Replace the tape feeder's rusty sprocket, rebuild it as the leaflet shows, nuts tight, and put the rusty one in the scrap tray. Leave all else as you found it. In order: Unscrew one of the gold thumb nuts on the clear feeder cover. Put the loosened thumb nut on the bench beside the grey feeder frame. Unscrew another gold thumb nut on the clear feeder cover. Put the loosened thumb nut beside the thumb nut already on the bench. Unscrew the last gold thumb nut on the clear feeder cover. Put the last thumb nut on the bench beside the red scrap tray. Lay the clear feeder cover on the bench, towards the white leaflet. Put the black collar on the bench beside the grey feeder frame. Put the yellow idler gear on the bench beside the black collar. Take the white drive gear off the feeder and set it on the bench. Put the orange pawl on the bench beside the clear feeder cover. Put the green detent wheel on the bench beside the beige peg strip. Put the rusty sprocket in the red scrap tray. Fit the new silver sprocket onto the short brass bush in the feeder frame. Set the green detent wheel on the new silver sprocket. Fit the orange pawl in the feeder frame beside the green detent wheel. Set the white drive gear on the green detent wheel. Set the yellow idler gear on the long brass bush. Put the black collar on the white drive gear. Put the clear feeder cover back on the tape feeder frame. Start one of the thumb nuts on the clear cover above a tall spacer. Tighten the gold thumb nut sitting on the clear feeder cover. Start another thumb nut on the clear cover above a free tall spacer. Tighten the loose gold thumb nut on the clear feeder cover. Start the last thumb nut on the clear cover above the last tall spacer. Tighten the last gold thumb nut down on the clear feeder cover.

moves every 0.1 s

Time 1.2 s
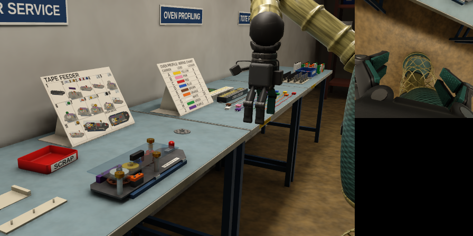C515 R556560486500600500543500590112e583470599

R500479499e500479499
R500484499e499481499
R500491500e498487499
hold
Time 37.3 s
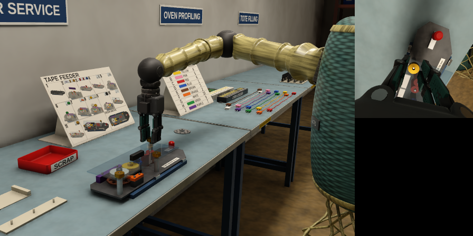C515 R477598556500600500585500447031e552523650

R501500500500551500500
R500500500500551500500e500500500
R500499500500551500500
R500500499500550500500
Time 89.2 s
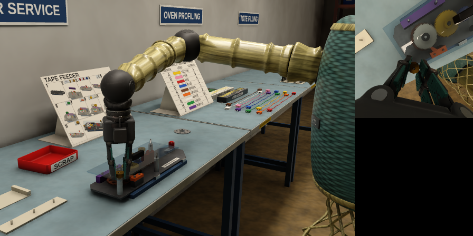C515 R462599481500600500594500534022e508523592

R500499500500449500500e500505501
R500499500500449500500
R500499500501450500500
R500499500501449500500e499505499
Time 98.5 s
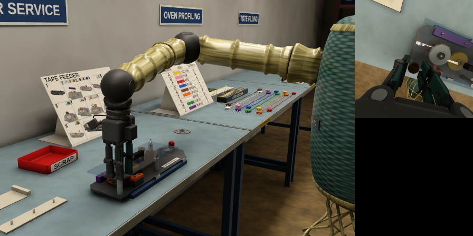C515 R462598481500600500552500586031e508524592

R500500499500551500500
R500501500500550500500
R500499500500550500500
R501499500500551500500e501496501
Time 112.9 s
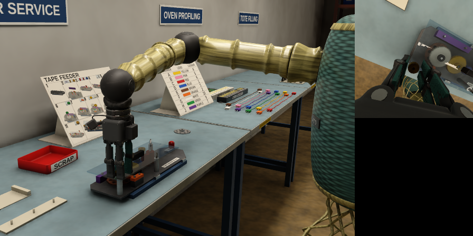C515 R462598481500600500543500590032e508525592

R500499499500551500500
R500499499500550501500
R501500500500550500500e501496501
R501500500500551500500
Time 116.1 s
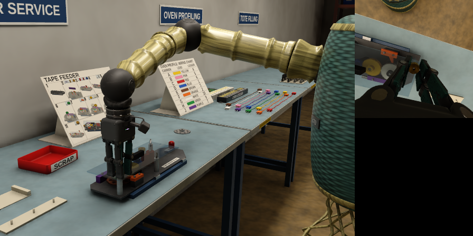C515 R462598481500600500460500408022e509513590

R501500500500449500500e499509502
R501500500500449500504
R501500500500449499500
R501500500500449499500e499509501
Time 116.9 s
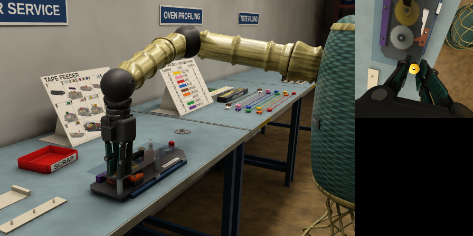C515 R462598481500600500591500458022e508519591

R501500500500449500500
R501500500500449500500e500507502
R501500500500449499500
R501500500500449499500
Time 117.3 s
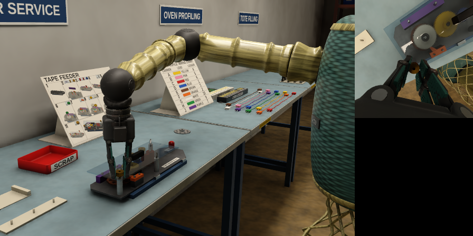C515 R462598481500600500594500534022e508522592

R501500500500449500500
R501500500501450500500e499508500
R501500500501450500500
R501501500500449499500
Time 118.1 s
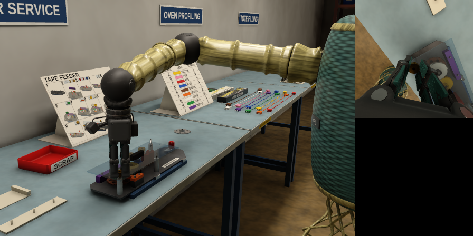C515 R462598481500600500467500595022e508525593

R501499500501453499500
R501498500500459499500
R501498500500473500500e500504501
R501499500500489500500
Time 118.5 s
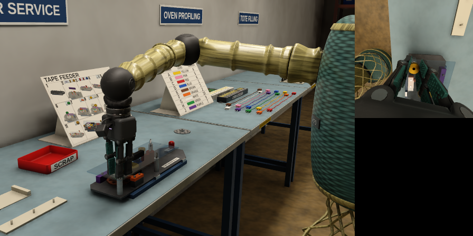C515 R462597481500600500425500567022e508526593

hold
hold
R501494500
R500487500500502500500
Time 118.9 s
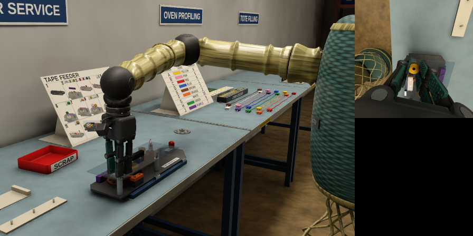C515 R462596481500600500425500566022e508526593

R497483503500510500500
R492485507500519500500
R485492513500529500500
R478498519500537500500
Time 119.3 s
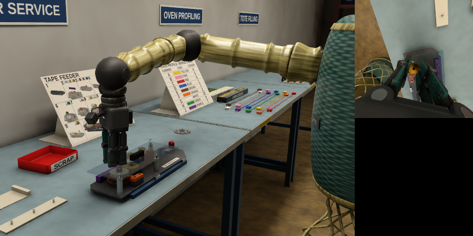C515 R457591485500600500452500588022e509523594

R471501524500545500500e502501505
R468502527501551501500e502502505
R467503528501553501500
R466502528500554501500
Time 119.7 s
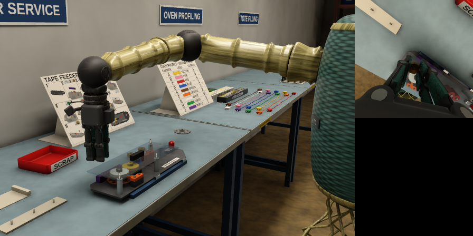C515 R442592496500600500527500596022e510523596

R466502529500554501500
R467502529500553501500
R467503528500553501500
R467504528501554501500
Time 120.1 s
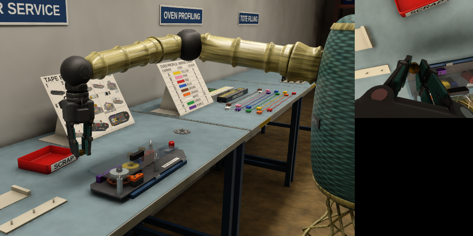C515 R427593509500600500589500546022e510522596

R469510526501554500500e497508495
R472519523500554501500
R480531518500554501500
R488537511501552501500
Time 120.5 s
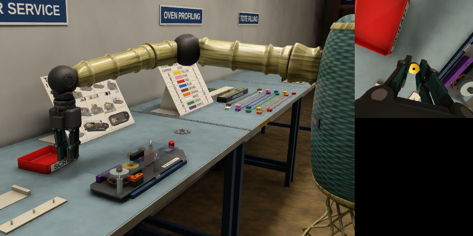C515 R416603517501600499594499465022e508527594

R495537505501547501500
R499532500500538501500
R501522499500522501500
R501514499
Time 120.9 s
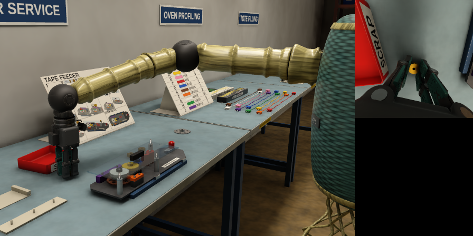C515 R415616518500600500568500427022e507532592

R500505499500501500500
hold
hold
R500501500500500500514
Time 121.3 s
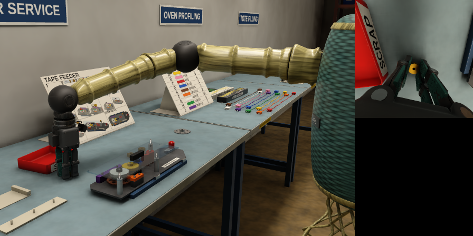C515 R415616518500600500568500427023e507533592

R500500500500500500510
hold
R501497499
R501493499
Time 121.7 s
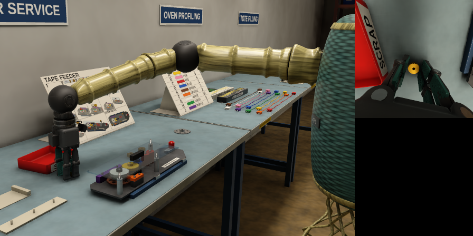C515 R415615518500600500568500427032e507532592

R500486499500499500500
R500475500500498500500
R503465500500497500500
R513459499500495500500
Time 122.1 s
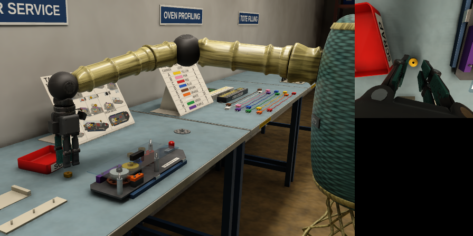C515 R416603518500600500571500429032e508527593

R523459499500494500500
R536470499500493500500
R546483498500493499500e518489530
R551492498500493499500e519494531
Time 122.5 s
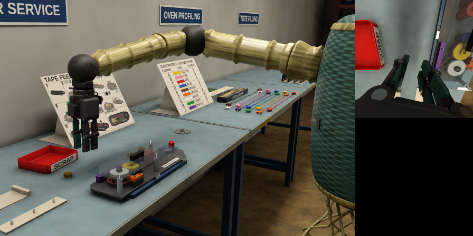C515 R433592518499600500578501437032e514519604

R552496498500493499500e519494529
R553497498500493499500e518493526
R554498498500493498500e518496525
R550497498500493498500e517498523
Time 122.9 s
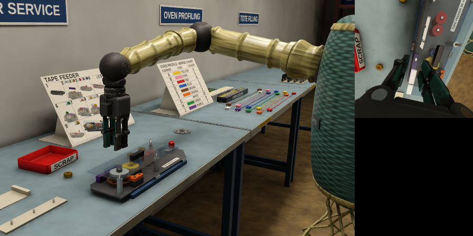C515 R456591519499600500584501446032e522516617

R545498498499494499500
R536501498499495499500
R525506499500496498500
R513514499
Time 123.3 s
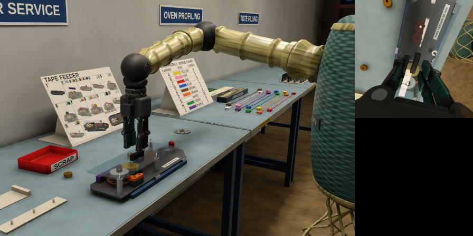C515 R469592519499600500588500452032e527515624

R504520499500499499500
R501518499
R501511500
R501505500
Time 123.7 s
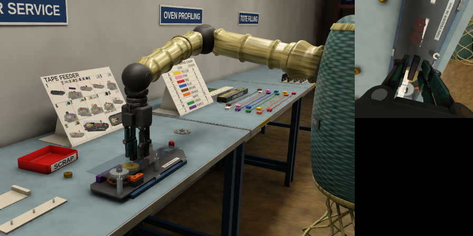C515 R470599519500600500588500452032e526518623

hold
hold
hold
R500499499500500500476
hold
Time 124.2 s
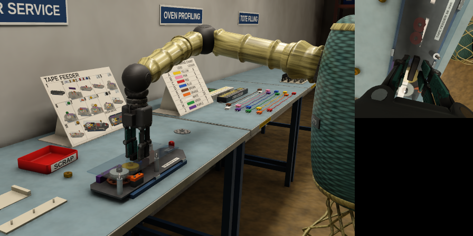C515 R470599519500600500588500452026e526518624

hold
hold
hold
hold
R500494500
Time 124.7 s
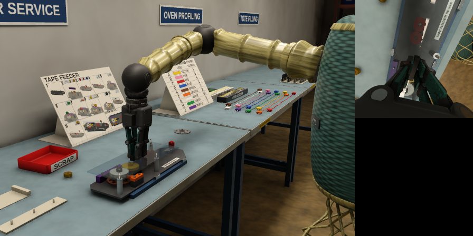C515 R470599519500600500588500452014e526518623

R500487500
R500480501
R499477503
R496483511
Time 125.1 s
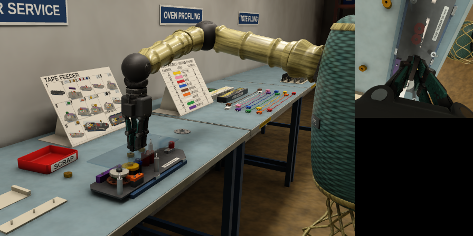C515 R469590520500600500588500452014e527514624

R492492520e509502511
R488498532
R485501541
R483501546
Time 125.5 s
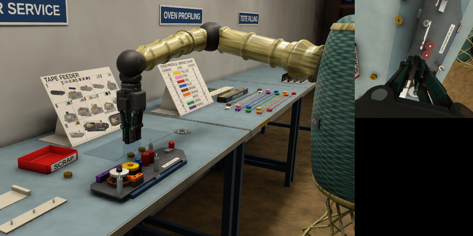C515 R463590535500600499588499452014e533516631

R482501548
R481501549e517506517
R482501549e515508515
R482501549
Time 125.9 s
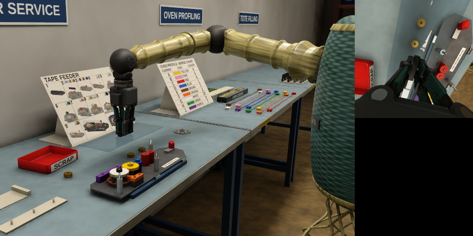C515 R454591556500600499588499452014e540518639

R482501548
R482501548
R482501548
R482501548
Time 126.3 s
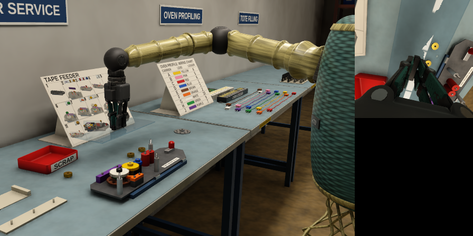C515 R444592578500600499588499452014e545520643

R483502547e506507506
R484507543
R486515537
R491526525
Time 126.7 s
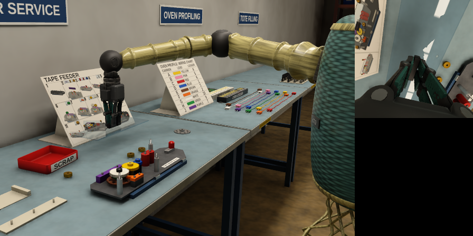C515 R437597596500600499588499452014e546523645

R495536513
R498537504
R500534499
R501523498
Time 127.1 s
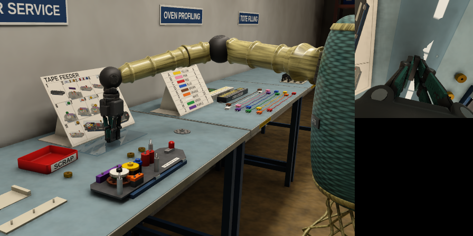C515 R436613598500600500588500452014e545529645

R501513498
R500504499
R500501499
hold
hold
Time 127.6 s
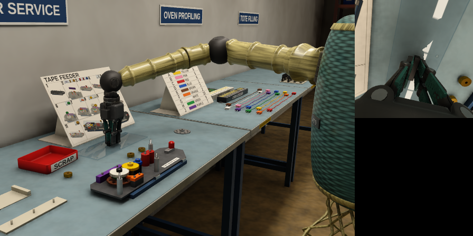C515 R436615598500600500588500452014e544530645

R500500499500500500516
hold
hold
R501498500
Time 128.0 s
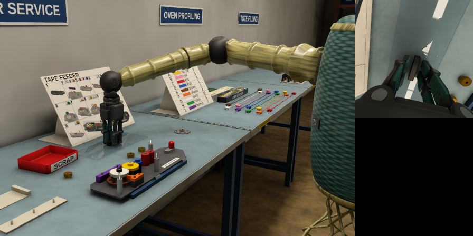C515 R436615598500600499588500452030e544530645

R501492499
R500485499
R500475497500496500500e502493501
R501467493500491500500e502491501
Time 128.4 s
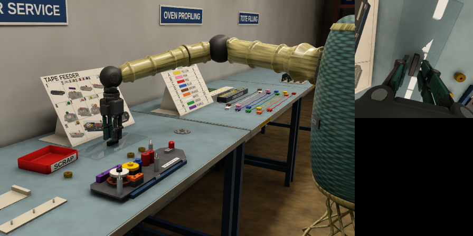C515 R436609597500600499589500454030e545528645

R503469481500486500500e500490499
R506476469501483500500e494491495
R507487458501481499500
R509493451500479499500
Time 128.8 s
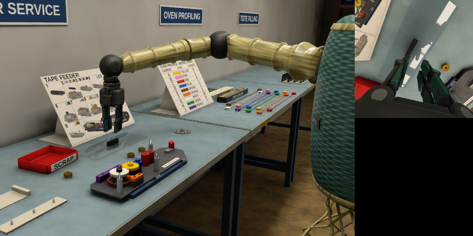C515 R439598585500600500597500477030e544524643

R510497447500478500500
R510497446499478500500
R510497446499478499500
R510496445500477499500e482498483
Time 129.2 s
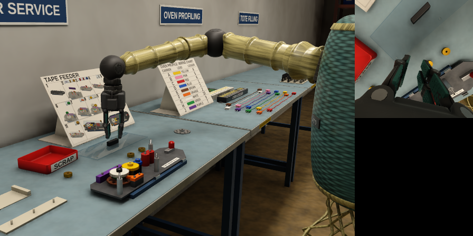C515 R444597562500600500599500511030e538522637

R510496445500477500500e481501482
R510497446499477500500
R509497446499478500500
R509498446500478500500
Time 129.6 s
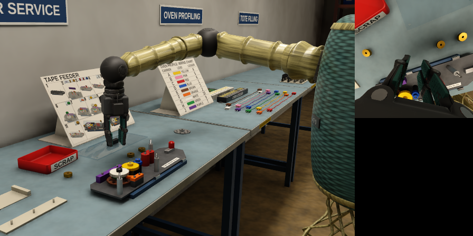C515 R450596539500600500589500545030e529521628

R510497446500477500500
R510497446500477499500e478500472
R510497447500478499500e479502472
R509497448499479500500
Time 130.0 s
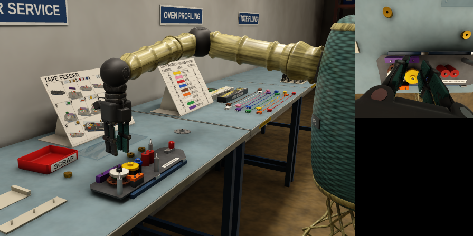C515 R455595515500600501569499573030e520521615

R508498456499482500500
R507500467500486500500
R504505480500490500500
R502509490499493500500
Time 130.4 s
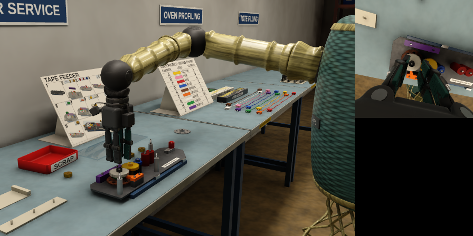C515 R459595500500600501551499586030e515520606

R501507496
hold
R500499500
hold
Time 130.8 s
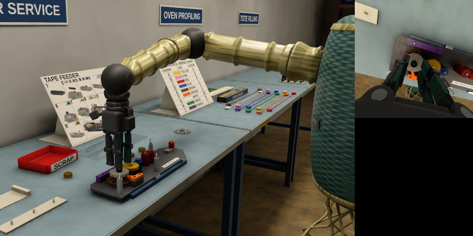C515 R459597499500600500548500588030e514521605

hold
hold
R500505500
R500510500
R500513500
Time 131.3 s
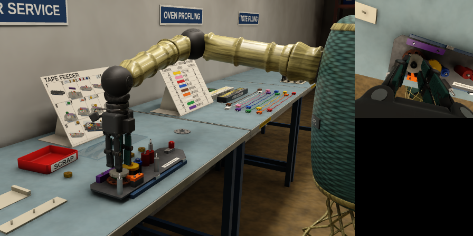C515 R459599499500600500548500588030e514522605

R500512500
R501507500
hold
hold
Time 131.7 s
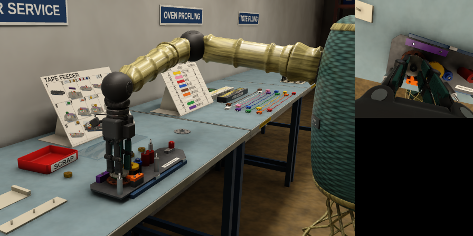C515 R459602499500600500548500588030e514524605

hold
R500500499500500500479
hold
hold
hold
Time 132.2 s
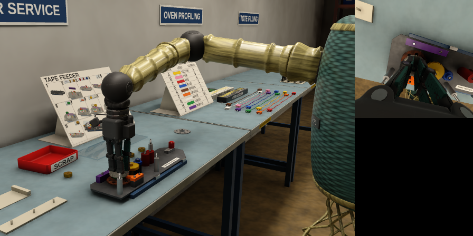C515 R459603499500600500548500588013e514524605

hold
hold
R500499500500500500490
hold
hold
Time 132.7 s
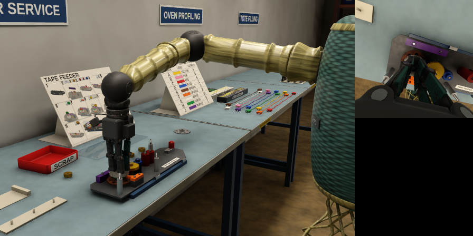C515 R459602499500600500548500588013e514524605

hold
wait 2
R500494500
R499488500
R496484501
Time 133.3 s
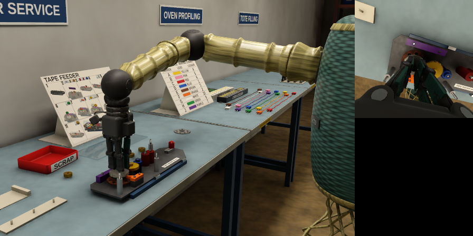C515 R459600499500600500548500588013e514522605

R491485502
R481492504e497501495
R471500506e494506491
R462504509e492506487
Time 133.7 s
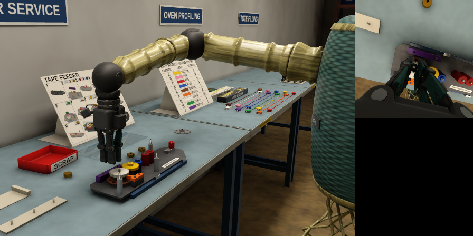C515 R451596501501600500548500588013e513522603

R455505510e491505484
R457507510e491507484
R463510509e492510486
R473519506
